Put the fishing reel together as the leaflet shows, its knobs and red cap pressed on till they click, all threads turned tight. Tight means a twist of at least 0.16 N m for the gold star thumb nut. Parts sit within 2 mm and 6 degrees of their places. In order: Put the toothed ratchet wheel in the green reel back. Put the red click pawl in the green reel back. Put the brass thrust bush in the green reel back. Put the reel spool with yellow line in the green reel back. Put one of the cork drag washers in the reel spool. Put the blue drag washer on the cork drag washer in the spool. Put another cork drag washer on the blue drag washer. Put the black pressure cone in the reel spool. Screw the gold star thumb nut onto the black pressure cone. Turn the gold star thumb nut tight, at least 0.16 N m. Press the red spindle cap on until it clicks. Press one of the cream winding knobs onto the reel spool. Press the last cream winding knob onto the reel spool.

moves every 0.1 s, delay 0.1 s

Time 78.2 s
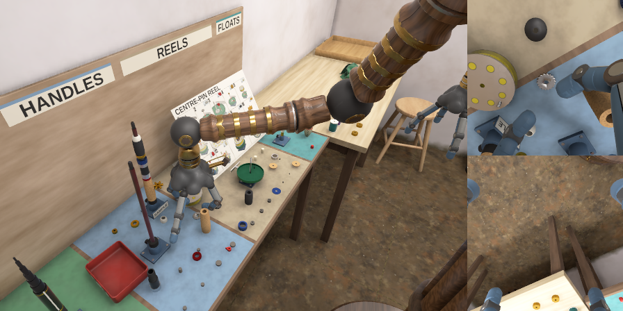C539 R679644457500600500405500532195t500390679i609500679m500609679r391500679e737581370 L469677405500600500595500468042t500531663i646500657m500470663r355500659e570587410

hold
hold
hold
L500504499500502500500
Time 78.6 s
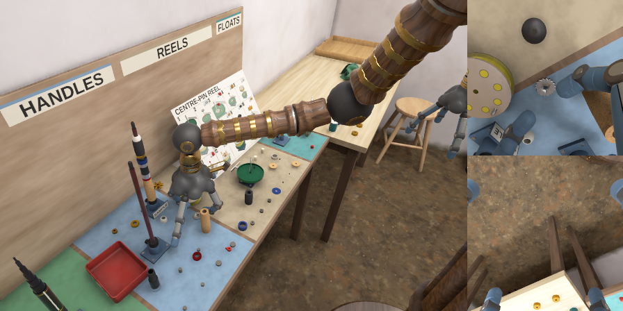C539 R680644456500600500405500532195t500390679i609500679m500609679r391500679e738581370 L469681405500600500595500468042t500531663i646500657m500470663r355500659e570587409

L500510499500504500500
L500515499500503500500e496500498
L501517499500502500500
L501513499
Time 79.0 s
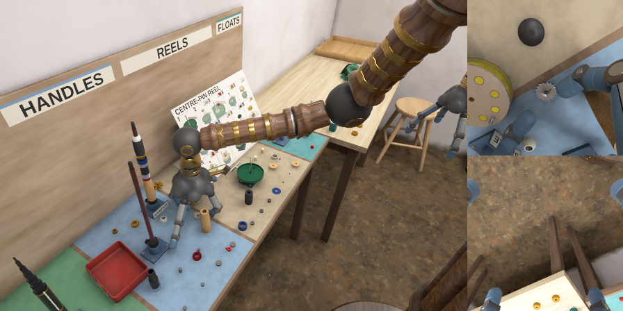C539 R679644457500600500405500532195t500390679i609500679m500609679r391500679e737581370 L469686405500600500593500464042t500531663i646500657m500470663r355500659e569588407

L500508498
L501503499
L501500499
hold
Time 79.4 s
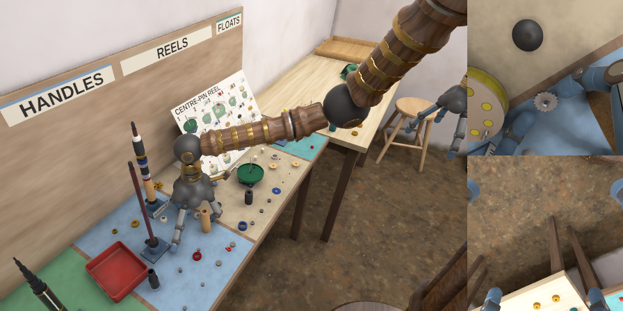C539 R679644457500600500405500532195t500390679i609500679m500609679r391500679e737581370 L469690405500600500593500464042t500531663i646500657m500470663r355500659e568588406

hold
Lt500494500m500505500
hold
Lt500495500m500505500
L500500499t500495500m500505500
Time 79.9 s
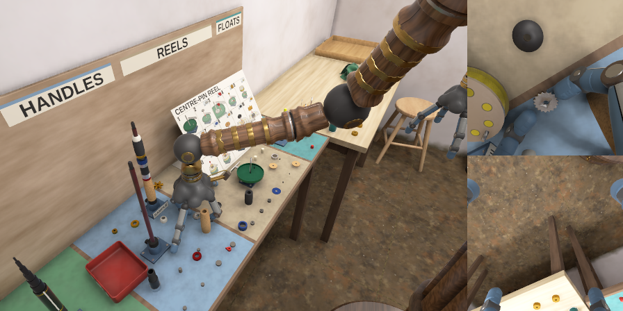C539 R679644457500600500405500532195t500390679i609500679m500609679r391500679e737581370 L469690405500600500593500464034t500527663i646500657m500473663r355500659e568588406

L500501499t500495500m500505500
L501502499m500505500
L501503499t500501500m500501500
L501504499t500499498i498500502m500504497r500500499
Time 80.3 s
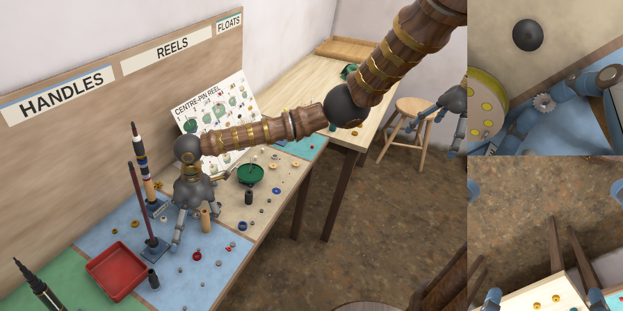C539 R679644457500600500405500532195t500390679i609500679m500609679r391500679e737580370 L469690405500600500593500464025t500522663i646500657m500477663r355500659e568588406

Lt500498498i494500505r503500502
Li492500506r504500503
L501504499i492500506m500503499r502500502
Lt500498500i493500505r501500501
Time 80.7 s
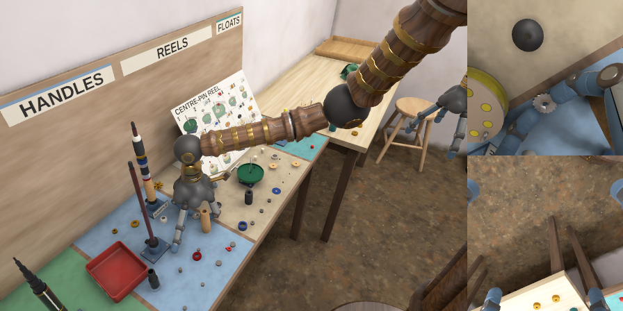C539 R679644457500600500405500532195t500390679i609500679m500609679r391500679e737580370 L469691405500600500593500464025t500522661i642500660m500478661r360500662e568588406

hold
hold
hold
hold
L501500499
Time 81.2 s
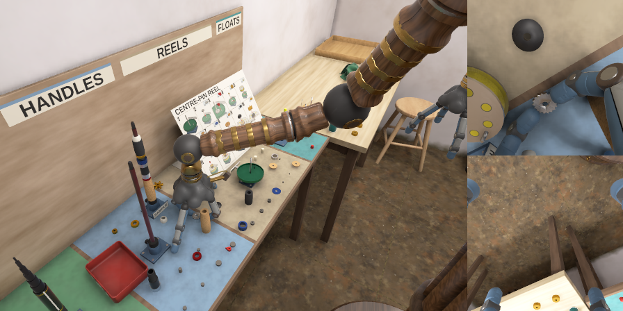C539 R679644456500600500405500532195t500390679i609500679m500609679r391500679e737580370 L469691405500600500593500464025t500522661i639500663m500478661r360500663e567588406

L501501499r503500502
L501499499i495500504
L501495499
L501489499t500498499i495500504
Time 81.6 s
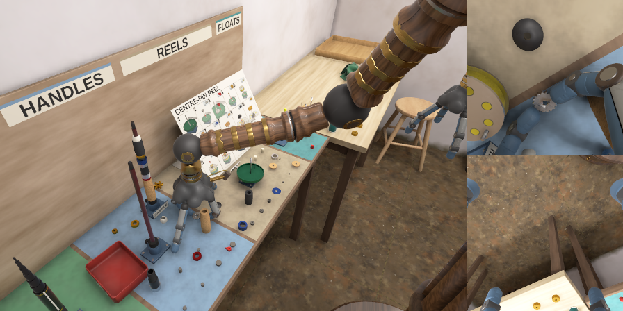C539 R679644457500600500405500532195t500390679i609500679m500609679r391500679e737580370 L469690405500600500593500464024t500522662i637500665m500478662r363500665e568588406

L501482500t500497498i495500504m499504498
L503474503i494500504m499505498r498500498
L505468507t500496498i494500503m500506497r498500498e509495511
L509468518i495500503m500507496r498500499e513493515
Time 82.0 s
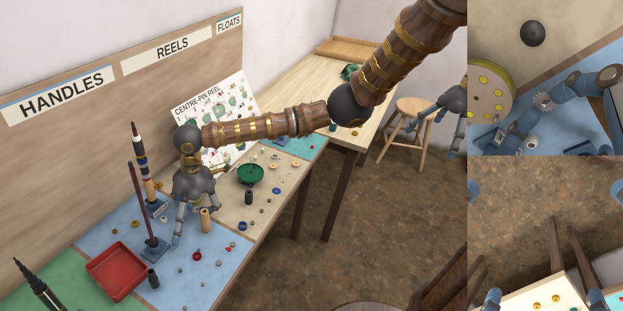C539 R679644457500600500405500532195t500390679i609500679m500609679r391500679e737581370 L469683406500600500593500464024t500521662i631500669m500478662r368500669e570588407

L514472531t500495497i494500503m500508495r498500499e516492517
L518477539500501500500t500494496i493500504m500509495r499500499e518491518
L520482541i492500504
L524485540500501499500i493500503r501500501
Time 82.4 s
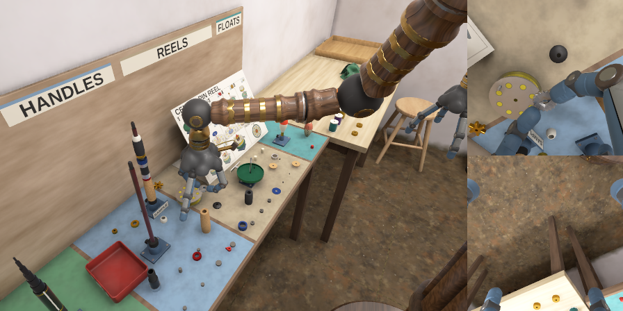C539 R679644457500600500405500532195t500390679i609500679m500609679r391500679e737581370 L475670420499600500593501463023t500521662i622500674m500478662r369500670e578585414

L528486537500502499500t500493496i495500502r505500503
L536486529e531494508
L542487522500502500500e538495504
L544486519500502500500i499500501m499510493r503500502e539495501
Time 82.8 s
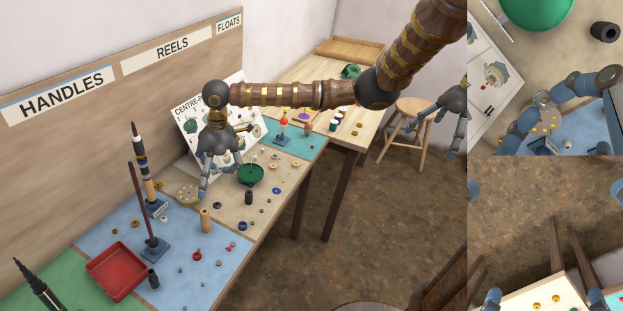C539 R679644457500600500405500532195t500390679i609500679m500609679r391500679e737581370 L487665434500600500592500461023t500521663i617500676m500478663r373500672e589582418

L543484519500502499500r504500502e537493501
L542483520500502499500e535491502
L540485520499503499500e532491502
L529494515r502500501
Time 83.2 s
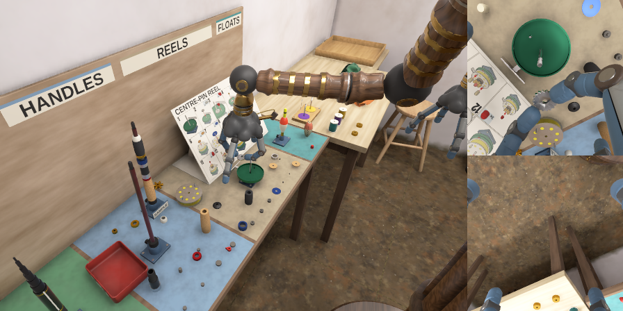C539 R679644457500600500405500532195t500390679i609500679m500609679r391500679e737580370 L508658444499600501591501458023t500521663i616500677m500478663r378500675e607579418

L517503508
L507504503
hold
hold
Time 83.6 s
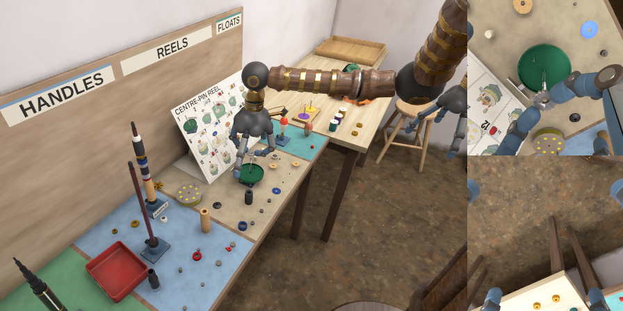C539 R679644457500600500405500532195t500390679i609500679m500609679r391500679e737581370 L514658448499600499590500457023t500521663i616500677m500478663r379500675e614578418

L501499499
L501500499501499499500
L501502499503494498500
L501504499504490498500
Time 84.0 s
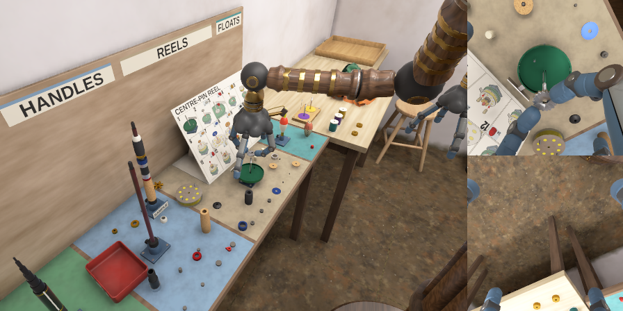C539 R679644457500600500405500532195t500390679i609500679m500609679r391500679e737581370 L514658448501600500591499459023t500521663i616500677m500478663r379500675e613578418

L501506499503493499500
L501506499
L501504499
L501503498
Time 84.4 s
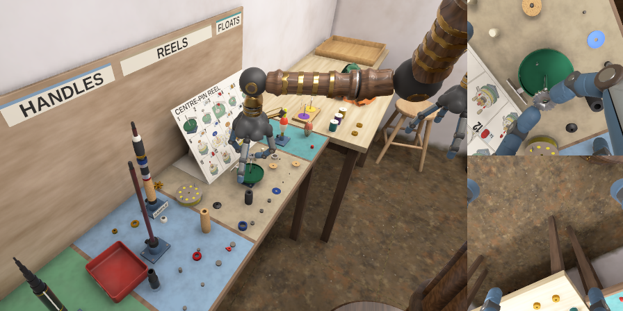C539 R679644457500600500405500532195t500390679i609500679m500609679r391500679e737581370 L515661448502600504594499466023t500521663i616500677m500478663r379500675e613577420

L500503498
L500505499
L501510499
L501515499
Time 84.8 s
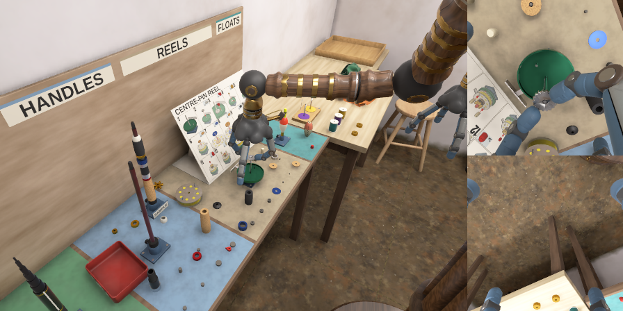C539 R679644457500600500405500532195t500390679i609500679m500609679r391500679e737581370 L514664448502600504594499466023t500521663i616500677m500478663r379500675e612577419

L501517499
L501518499
L501518498
L501518499e496501499
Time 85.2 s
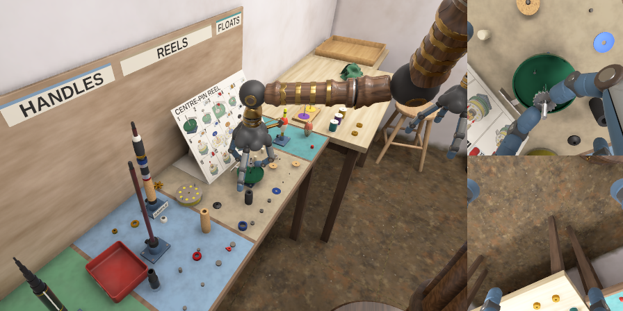C539 R679644457500600500405500532195t500390679i609500679m500609679r391500679e737581370 L514672448502600504594499466023t500521663i616500677m500478662r379500675e611579418

L501518499
L501516499
L501511499
L501505499
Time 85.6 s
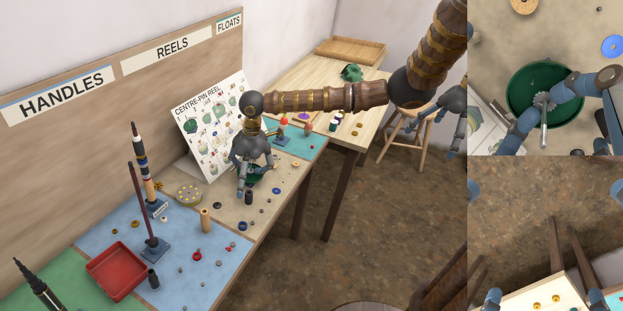C539 R679644457500600500405500532195t500390679i609500679m500609679r391500679e737580370 L514680448502600504594499466023t500521663i616500677m499478663r379500675e609580416

hold
hold
Lt500496497m500508496r501500500
Lt500499499m500503499
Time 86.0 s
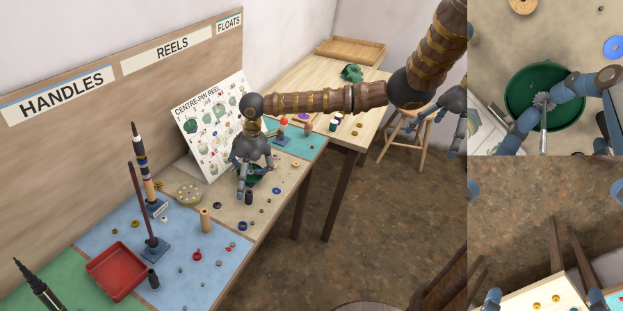C539 R679644457500600500405500532195t500390679i609500679m500609679r391500679e737580370 L514680448502600504594499466023t500521663i616500677m499478663r379500675e608580416

Lt500501500m500499500r499500500
Lt500502500r499500500
Lt500503500m500497499
Lt500504500i502500499m500497500r499500499
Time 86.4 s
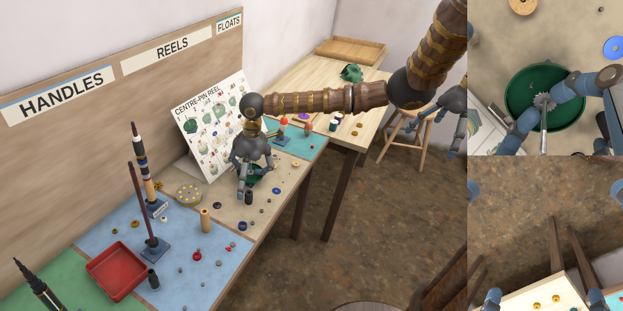C539 R679644457500600500405500532195t500390679i609500679m500609679r391500679e737580370 L515680448502600504594499466025t500522663i616500677m499477663r379500675e608580416

Lt500507500i515500492m500493500r487500492
Li520500489r485500491
Li522500486r485500490
Li515500489m501499500r489500492
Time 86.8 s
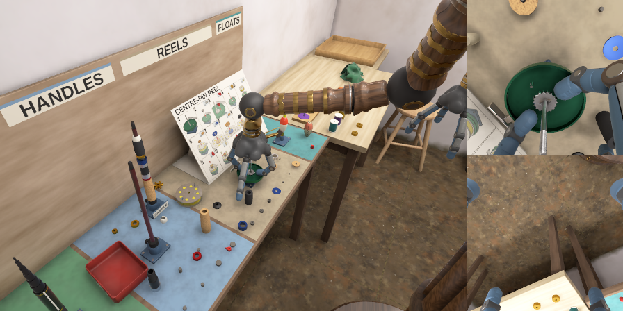C539 R679644457500600500405500532195t500390679i609500679m500609679r391500679e737580370 L515680448502600504594499466038t500529663i632500669m499471663r366500668e609580416

L500498498i510500492r495500496
L500492498i506500495r495500495
L501485499r495500496
L501475499500499500500i502500498r495500496
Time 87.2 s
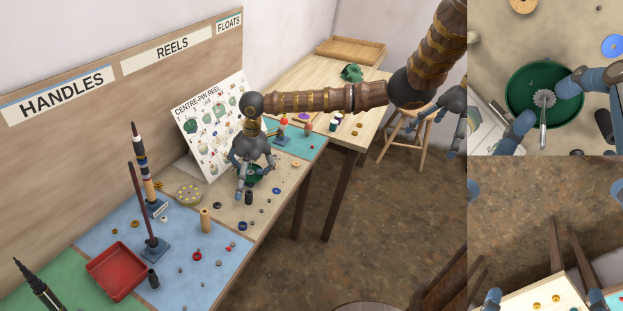C539 R679644457500600500405500532195t500390679i609500679m500609679r391500679e737580370 L514678448502600504594500466039t500529663i645500659m500470663r361500664e609580416

L499466496500498500500r492500493
L493463486501491501500i501500499r495500496
L487467474501482503500e507488513
L481481462501475504500e503489514
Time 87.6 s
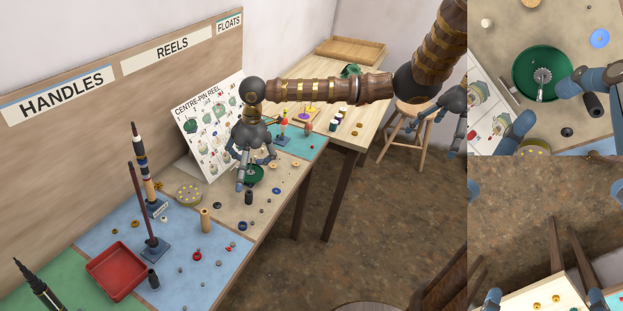C539 R679644457500600500405500532195t500390679i609500679m500609679r391500679e737580370 L512664444500600505597501476039t500529663i646500657m500470663r354500658e612578418

L478494456501470504500r499500498
L476500453502468504500
L475501453503468505500r497500497
L475500453504467505500r497500497
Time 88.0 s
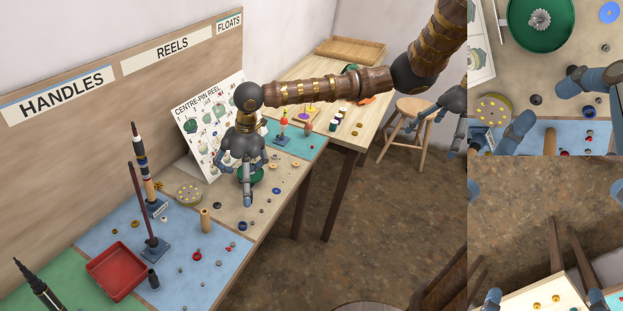C539 R679644457500600500405500532195t500390679i609500679m500609679r391500679e737581370 L502662426491599506598507521039t500529663i646500657m500470663r358500661e611574424

L476498453505467505500r497500497
L474497455505469505500r497500497
L471496456506470505500r497500497
L467497460506472504500r497500497
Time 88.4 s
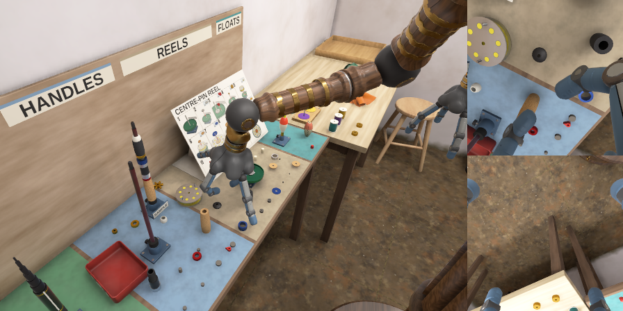C539 R679644457500600500405500532195t500390679i609500679m500609679r391500679e737581370 L490661406481598507576510565039t500529663i646500657m500470663r360500662e602572429

L463499464506474504500r497500497
L459500468506476504500r497500497
L458502471506479504500r497500497
L461510474506481503500e456500497
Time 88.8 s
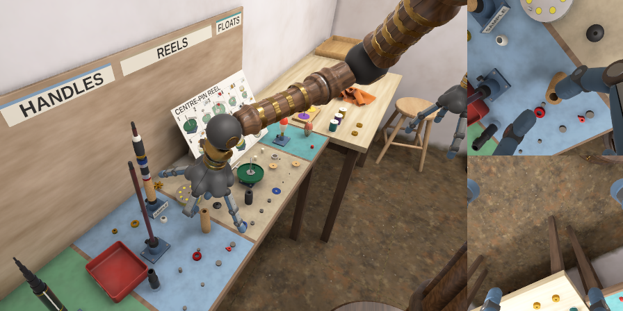C539 R679644457500600500405500532195t500390679i609500679m500609679r391500679e737581370 L475661392474596508548506587039t500529663i646500657m500470663r362500664e584571432

L466518478506484503500r495500496e461501494
L479521487503491503500
L494520495501497502500
L501512500r495500496
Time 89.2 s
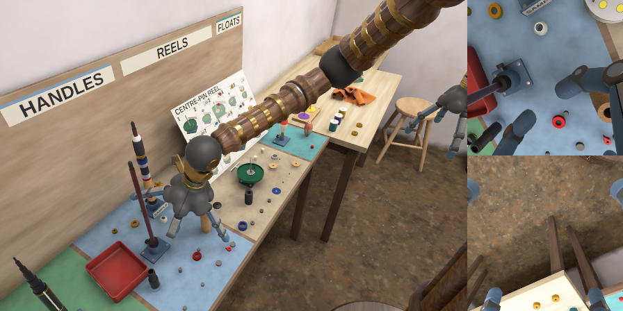C539 R679644456500600500405500532195t500390679i609500679m500609679r391500679e737581370 L461669383469595509526500597039t500529663i646500657m500470663r359500662e567572429

L502504500r496500496
hold
Lr496500496
L500500499
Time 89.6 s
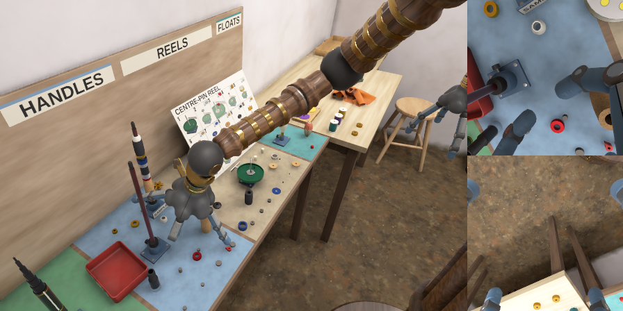C539 R680644457500600500405500532195t500390679i609500679m500609679r391500679e737581370 L461672383468594509526500597039t500529663i646500657m500470663r358500661e568573428

L500506499
L500512499
L501513499
L501511499
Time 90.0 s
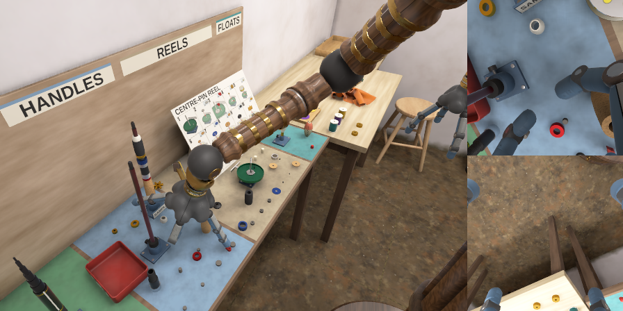C539 R679644457500600500405500532195t500390679i609500679m500609679r391500679e737581370 L461675383468594509526500597039t500529663i646500657m500470663r358500661e568574427

L501508499
L500505499r497500498
L498504501r498500498
L496502502r496500496
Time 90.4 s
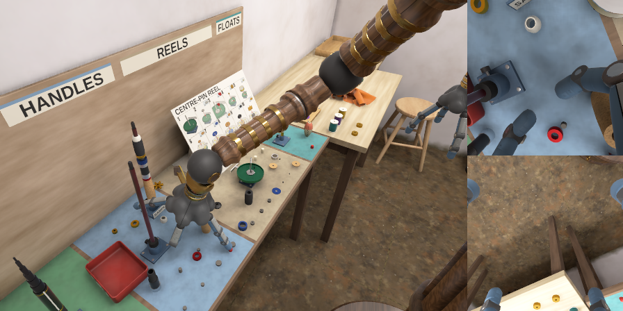C539 R680644457500600500405500532195t500390679i609500679m500609679r391500679e737580370 L461678383470595508526500597039t500529663i646500657m500470663r354500657e567575425

L492501505r500500499
L489500507r502500502
L488499507
L488500507r502500502
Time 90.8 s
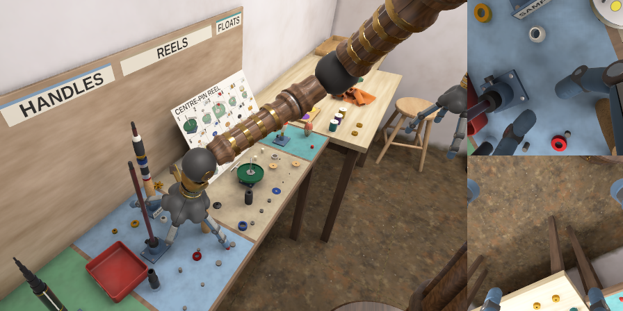C539 R679644457500600500405500532195t500390679i609500679m500609679r391500679e737581370 L457679386470595508526500597039t500529663i646500657m500470663r350500654e564575425

L489500507r505500505
L489499507r506500506
L491500505r507500506
L494500502r507500506
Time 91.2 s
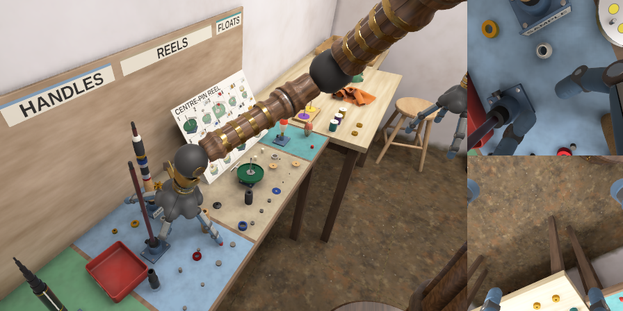C539 R679644457500600500405500532195t500390679i609500679m500609679r391500679e737581370 L452679389470595508526500597039t500529663i646500657m500470663r351500655e561574425

L498498501
L500495500
L501489499r504500504
L501486499r503501503
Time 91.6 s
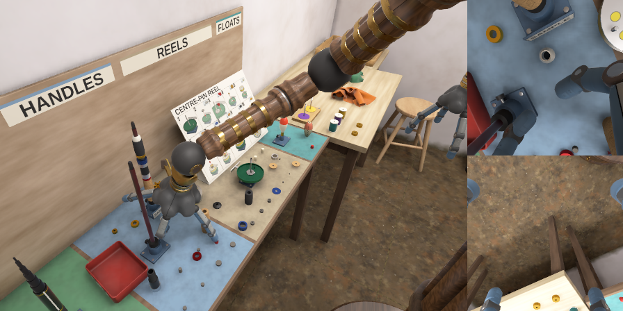C539 R679644457500600500405500532195t500390679i609500679m500609679r391500679e737581370 L451677390469595508526500597039t500529663i646500657m500470663r356500659e560573426

L500489498r499500499
L500496499500500500500r497500497
hold
L501499499
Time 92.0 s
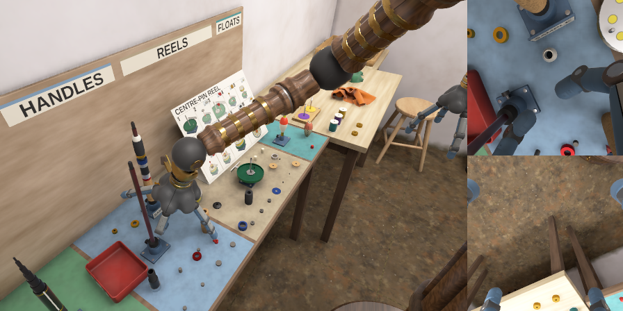C539 R679644457500600500405500532195t500390679i609500679m500609679r391500679e737581370 L451674390469595508526500597039t500529663i646500657m500470663r356500659e561573427

L501497499t500497500m500502500
L501490499t500495500m500505500e499495506
L502482497500502500500
L508475489497508500500t500496500m500505500
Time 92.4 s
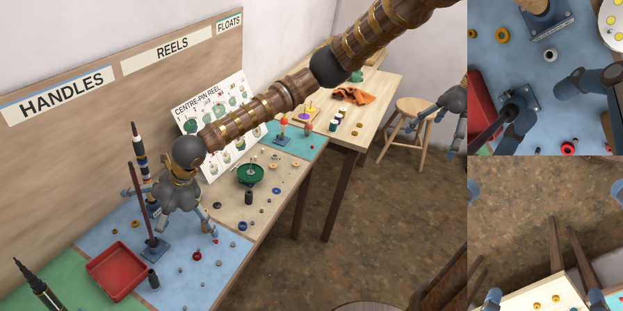C539 R679644457500600500405500532195t500390679i609500679m500609679r391500679e737581370 L451671390469595509526500596033t500526663i646500657m500473663r355500658e561572428

L516473480494516500500t500499500m500501500
L525478470492524499500t500497498i496500503m500505497r503500503
L530484464491529499500t500499500i499500500m500501500r499500500
L531489462491532499500t500497498i497500503m500506497r503500503
